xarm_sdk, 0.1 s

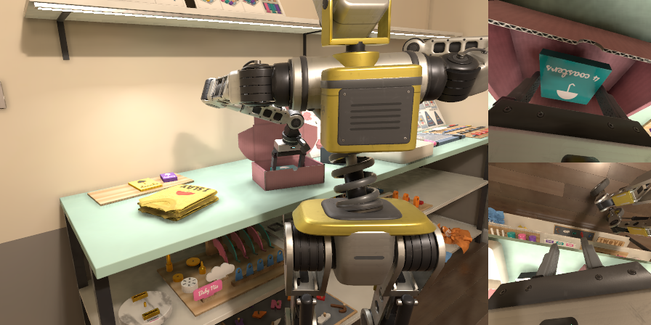R 330 -249 247, 0 0 -100, -90 44 0, 41. L 462 135 48, 29 11 -95, -34 94 1, 97. Base. Camera -764 200 387, 97 8 -24, 7 -100 -4
right.set_servo_cartesian([329.7, -248.5, 246.9, -179.9, 0.1, -116.3])
right.set_gripper_position(313)
left.set_servo_cartesian([461.9, 135.5, 48.1, 179.4, 18.1, -160.5])
left.set_gripper_position(753)
base.move(0.0, 0.0, 0.0)

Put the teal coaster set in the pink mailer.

right.set_servo_cartesian([329.3, -248.6, 246.7, -179.9, 0.1, -116.3])
left.set_servo_cartesian([461.1, 135.1, 23.1, 179.6, 18.3, -160.5])
left.set_gripper_position(715)
base.move(-0.1, 0.0, 0.0)
